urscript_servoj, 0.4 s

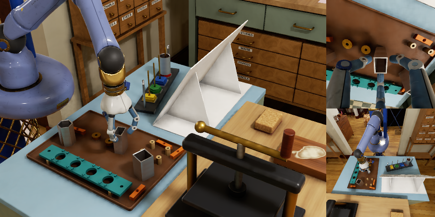R joints -28 46 -47 94 39 58 -20, 556 -37 879, 0 0 -100, 98 -21 0, 47, tips 0 -31 146, 28 16 146, -27 16 146. Torso joints 505. Base. Camera 1264 -802 1660, -48 68 -56, 83 56 -3
servoj([-0.4889, 0.8039, -0.8250, 1.6446, 0.6759, 1.0049, -0.3505])
rq_move(171)
set_thumb([0.000, -0.031, 0.146])
set_index([0.028, 0.016, 0.146])
set_middle([-0.027, 0.016, 0.146])
set_torso([0.505])
set_base([0.000, 0.000, 0.0000])

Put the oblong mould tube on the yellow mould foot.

servoj([-0.4893, 0.8026, -0.8255, 1.6462, 0.6757, 1.0039, -0.3511])
rq_move(187)
set_thumb([0.000, -0.028, 0.146])
set_index([0.025, 0.015, 0.146])
set_middle([-0.025, 0.014, 0.146])
set_base([0.000, 0.000, -0.0001])
